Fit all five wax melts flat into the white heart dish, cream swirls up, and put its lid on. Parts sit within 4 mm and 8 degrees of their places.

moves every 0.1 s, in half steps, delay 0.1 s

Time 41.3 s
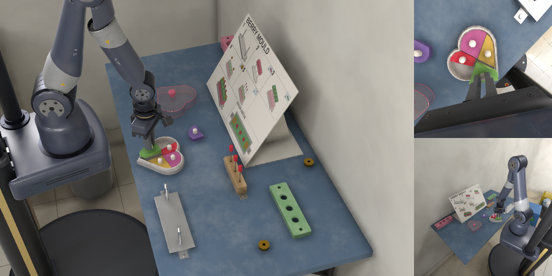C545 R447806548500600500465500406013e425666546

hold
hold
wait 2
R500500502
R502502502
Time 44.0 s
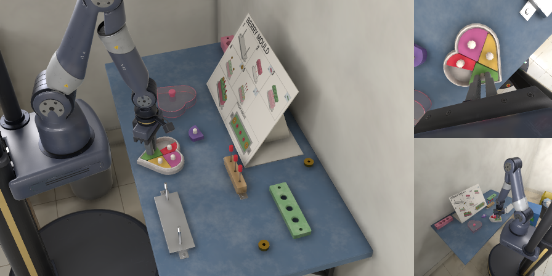C545 R448811548500600500463500407018e432669547

hold
R498500498
hold
hold
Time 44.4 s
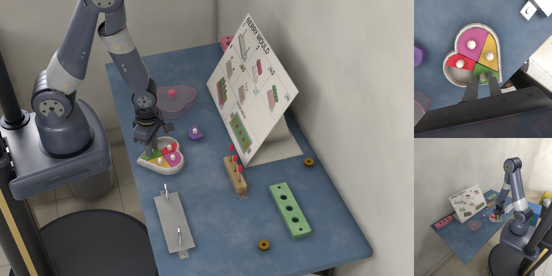C545 R448811548500600500463500407024e432670547

hold
R500474500
R505450503
R525446517500498500500
R550454535500496500500
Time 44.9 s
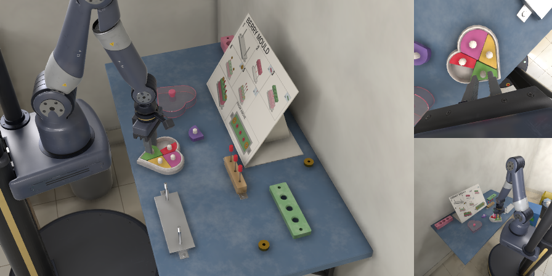C545 R448804549500600500463500407024e422665547

R573466554500496500500
R588480564500496500500
R597488568500494500500
R593494567
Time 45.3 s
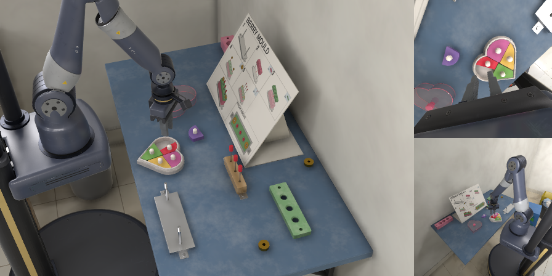C545 R465798561500600500466500406024e426667553

R575512555502496500500
R552528539
R527530518
R509524505
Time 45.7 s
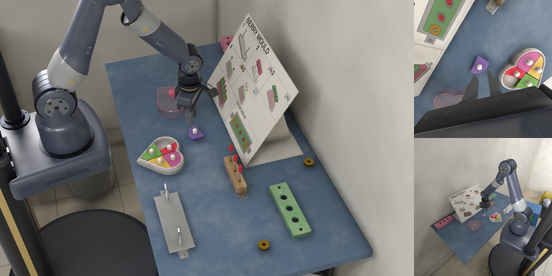C545 R480801572500600500469500405024e435673559

R500514500
R500506498
hold
hold
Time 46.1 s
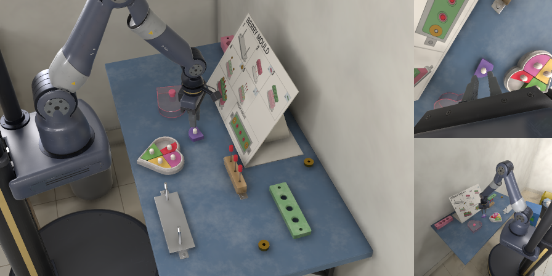C545 R481804572500600500469500405024e437674559

hold
hold
hold
R498500498
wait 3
R498518498
R498536498
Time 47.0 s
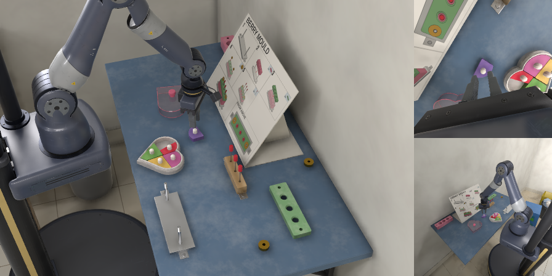C545 R480806572500600500469500405024e438675559

R500538498
R500528498
R500516498
R500508498
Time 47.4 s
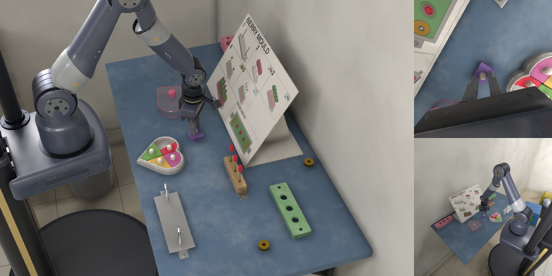C545 R481813572500600500469500405024e443679561

hold
R498500500
hold
hold
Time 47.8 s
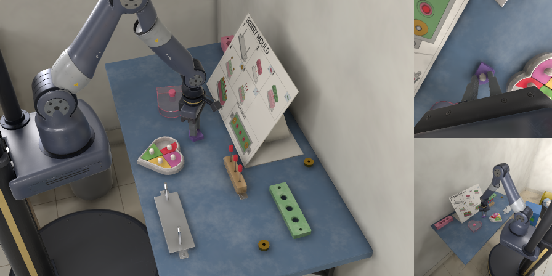C545 R480813572500600500469500405024e443679561

R500498498500500500476
hold
hold
hold
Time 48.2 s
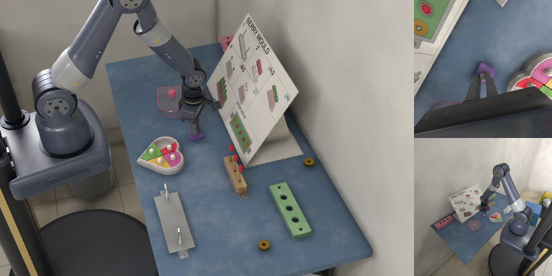C545 R481813572500600500469500405013e443679561

hold
hold
R496478499500508500500
R493458497500520500500
R480450489500542500500
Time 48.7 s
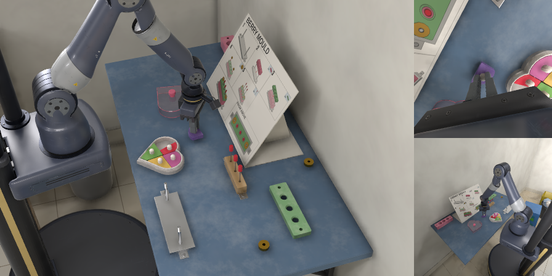C545 R480808572500600500462500407013e440676560

R465454481498562500500
R454460477498574500500
R449470473500578500500
R449474471500580500500
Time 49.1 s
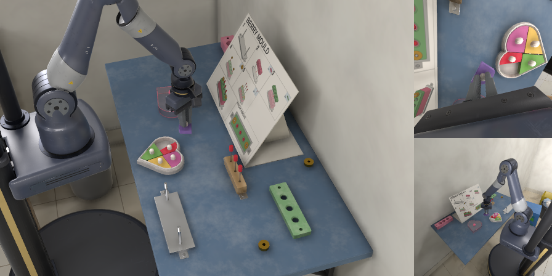C545 R469799566501600500416501446013e429669555

R449478471500578502500
R447484472500576502500
R447494472498574500500
R458512478498562500500
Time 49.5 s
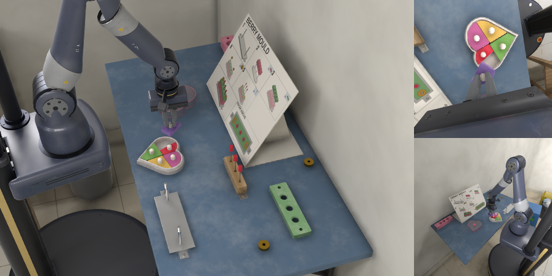C545 R459797561500600500400500494013e420664552

R474530486500544500500
R487542494500524500500
R495544497
R500526498
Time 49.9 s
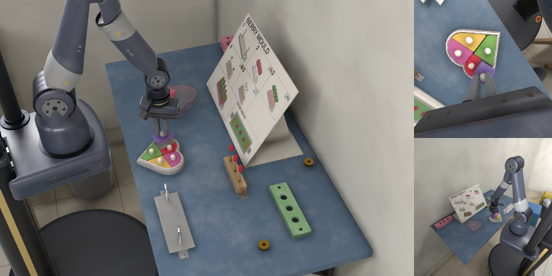C545 R456806559500600500401500515013e427667553

R500508500
hold
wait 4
R500500500
R502504502
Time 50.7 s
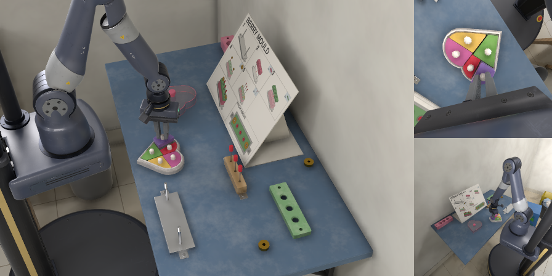C545 R456806559500600500401500515013e428668553

R502508502
R500512500
R500514498
R500516500
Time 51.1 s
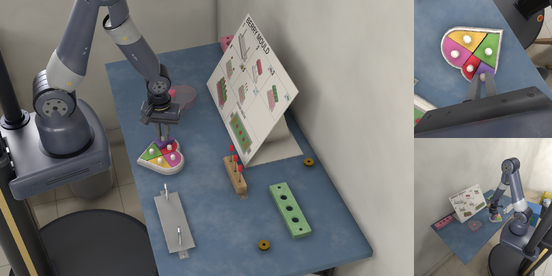C545 R456809559500600500401500515013e431670554

R500514500
R500512500
hold
hold
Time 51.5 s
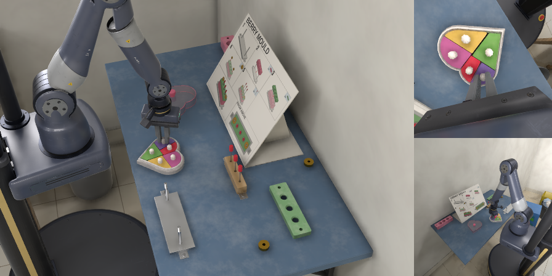C545 R456811559500600500401500515013e434671554

R500502500500500500522
hold
hold
R500500498
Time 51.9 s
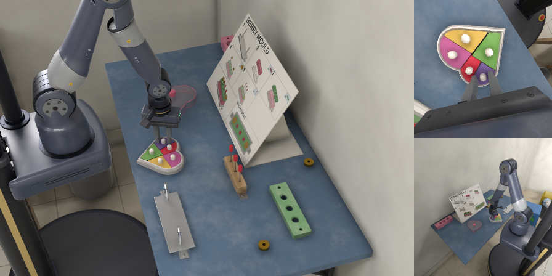C545 R456811559500600500401500515034e434671555

hold
hold
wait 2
R500474500
R499450506
